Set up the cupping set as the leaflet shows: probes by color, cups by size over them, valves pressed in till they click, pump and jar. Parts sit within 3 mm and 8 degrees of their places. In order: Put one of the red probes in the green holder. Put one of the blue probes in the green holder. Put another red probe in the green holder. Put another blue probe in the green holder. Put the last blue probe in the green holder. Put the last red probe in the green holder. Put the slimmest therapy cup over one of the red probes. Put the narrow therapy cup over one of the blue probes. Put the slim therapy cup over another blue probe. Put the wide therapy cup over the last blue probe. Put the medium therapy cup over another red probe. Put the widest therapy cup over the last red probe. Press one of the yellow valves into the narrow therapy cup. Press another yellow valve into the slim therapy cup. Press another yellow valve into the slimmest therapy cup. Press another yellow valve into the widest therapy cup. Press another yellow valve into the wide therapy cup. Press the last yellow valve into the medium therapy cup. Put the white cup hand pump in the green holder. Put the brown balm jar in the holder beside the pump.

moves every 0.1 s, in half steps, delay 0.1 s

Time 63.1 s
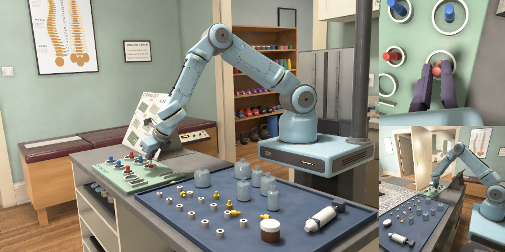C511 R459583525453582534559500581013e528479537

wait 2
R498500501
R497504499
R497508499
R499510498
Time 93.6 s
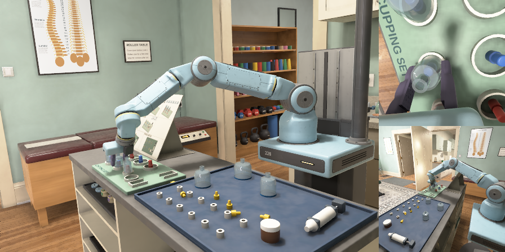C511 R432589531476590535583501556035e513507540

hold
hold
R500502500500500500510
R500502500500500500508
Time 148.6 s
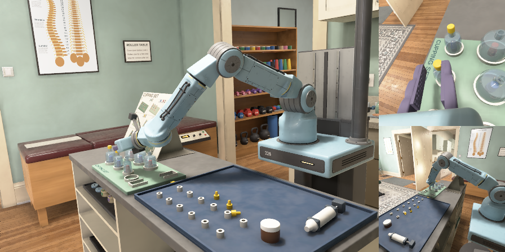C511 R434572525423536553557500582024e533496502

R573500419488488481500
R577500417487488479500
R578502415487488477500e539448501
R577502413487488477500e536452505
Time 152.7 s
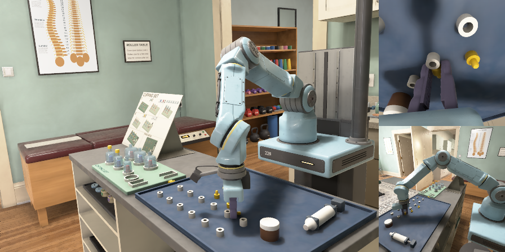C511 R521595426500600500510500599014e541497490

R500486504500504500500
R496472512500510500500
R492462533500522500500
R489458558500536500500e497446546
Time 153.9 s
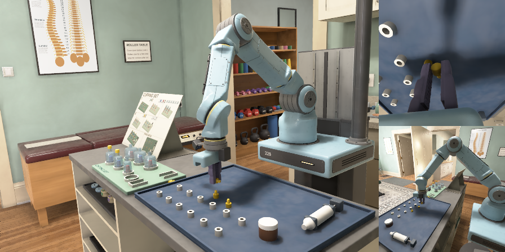C511 R514587463500600500572500569014e540476513

R495534530502520499500
R496530517502510499500
R499518507
hold
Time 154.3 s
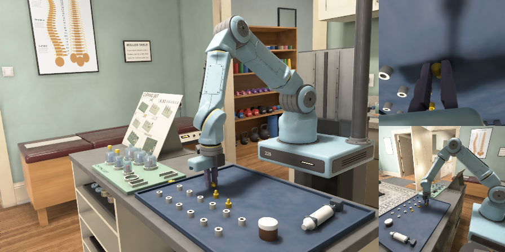C511 R513594471500600500583500556014e538478513

hold
hold
R500500500500500500510
hold
hold
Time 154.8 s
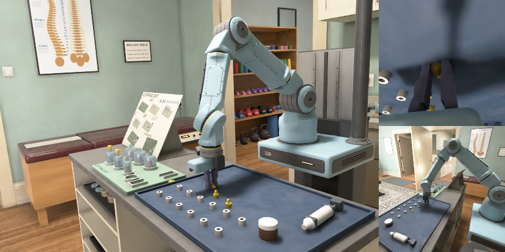C511 R513595472500600500583500556015e538478513

hold
R502498499
R503496501
R505490502501500502500
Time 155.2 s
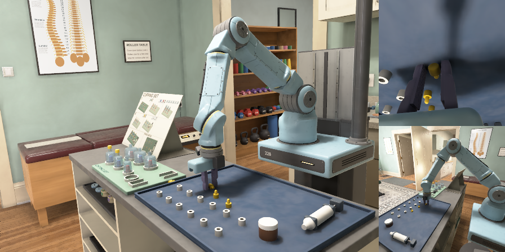C511 R513595472500600500583500556024e538478513

R503484501503500503500
R502478499509500507500
R499472498518500512500
R501470497520500513500
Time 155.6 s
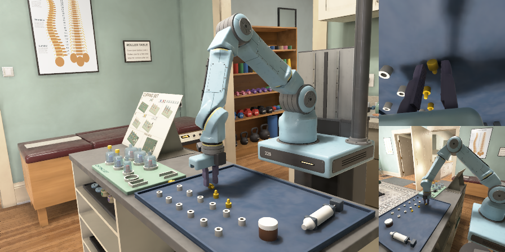C511 R514591472496600505583500556024e544474510

R501472497518500512500
R500482500515500509500
R500492500
hold
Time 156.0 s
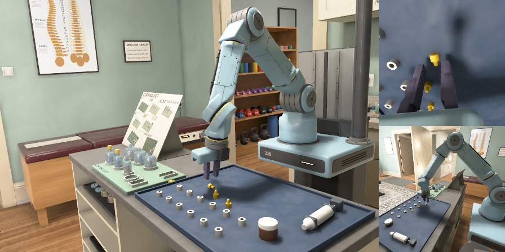C511 R514586471489598517583500556024e549472505

R500498500
hold
hold
hold
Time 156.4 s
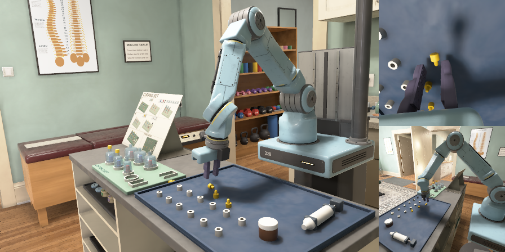C511 R514586471489598517583500556024e550472505

R498506501489500494500
R497514503477502486500
R492520507467506477500
R493522505459506473500
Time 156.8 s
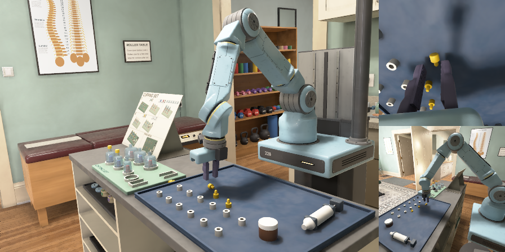C511 R513587472496600506584500555024e546472509

R493522503459506473500
R496518500466506479500
R499518496477504486500
R501518497488502492500
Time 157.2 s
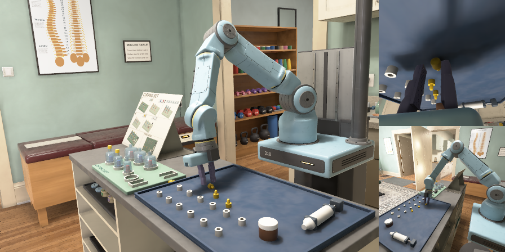C511 R512592472512597480586500551024e531479528

R500514496
R499508496497500499476
hold
hold
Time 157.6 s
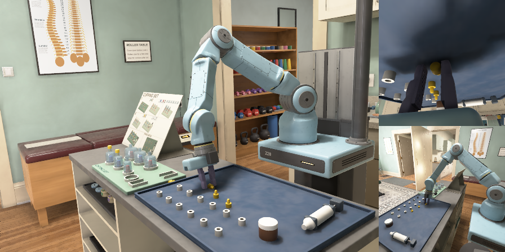C511 R512594471514596476586500551019e527483531

hold
hold
hold
R500498500
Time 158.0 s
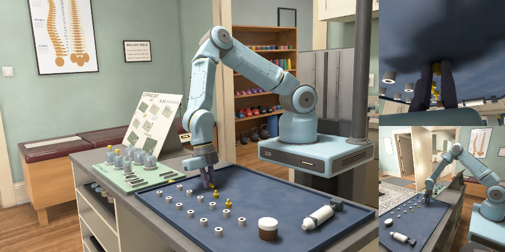C511 R512594471514596476586500551014e527483531

R493488503505500502500
R480478510512502508500
R458474525526502516500
R434472540539502523500
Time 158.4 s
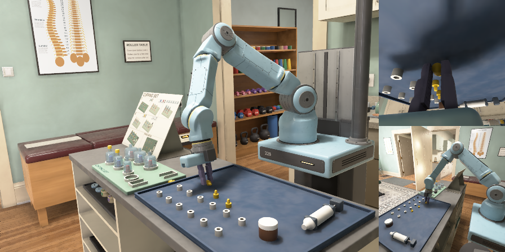C511 R509591473510598482586500550014e529480530

R415470547550504527500
R406470551553504530500
R403468554557504533500
R403468554558504533500
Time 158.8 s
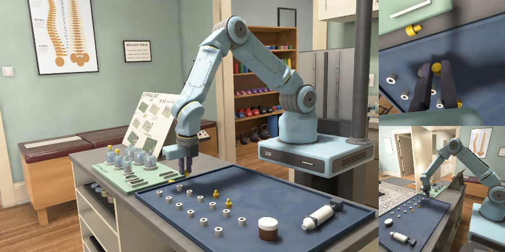C511 R491585484491598518588500548014e537477516

R403468554558504533500
R401470555558504531500
R402468557559504530500
R403468554559504530500
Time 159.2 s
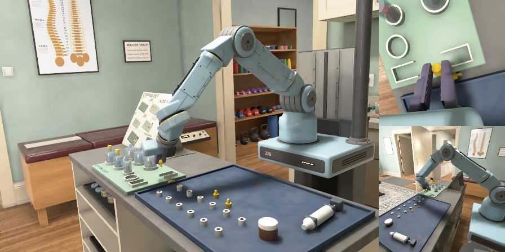C511 R470578496472577557590500544014e540485501

R405468553559504530500
R409468552558504526500
R422474542550502523500
R438484534540500518500
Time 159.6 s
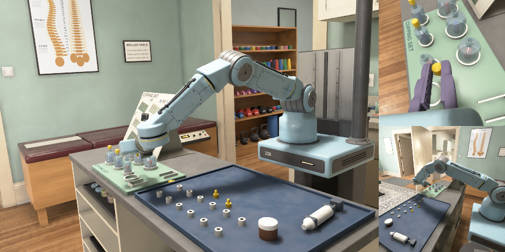C511 R450571507463541583591500541014e536505490

R458496524524500512500
R472506516510500504500
R486506508505500502500
hold
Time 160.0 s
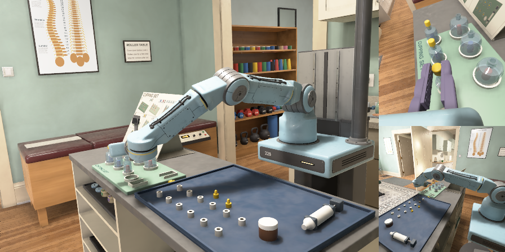C511 R442570512461524589591500541014e532520490

R500502500
hold
hold
hold
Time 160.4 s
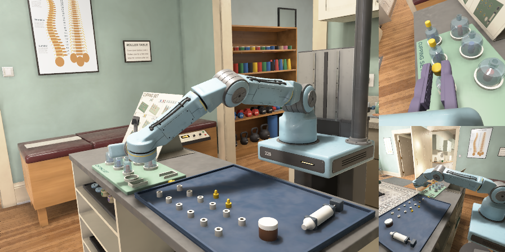C511 R442571512460524589591500541014e532521490

hold
R499504498
R500510496
R501512497
R500512500
R500510500
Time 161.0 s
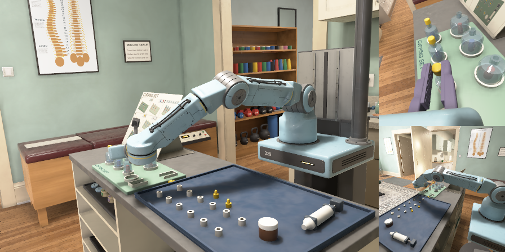C511 R442572511460524589591500541014e531522489

R500510500
R500508500
hold
hold
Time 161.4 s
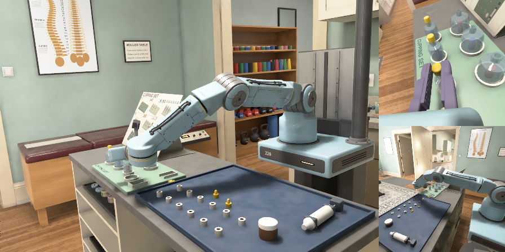C511 R442573511460524589591501541014e531523489

R500506500
R500510500
R500514500
R501518502
R499520503
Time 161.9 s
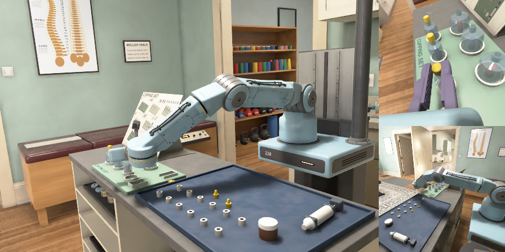C511 R442574511460523589591501541014e531524489

hold
hold
hold
R501506502
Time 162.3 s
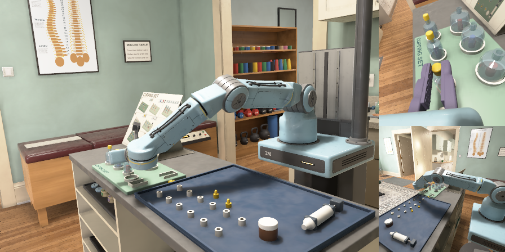C511 R442575511460523589591501541014e531525489

R501502502499500498510
R501500502
R500500500499500498500
hold
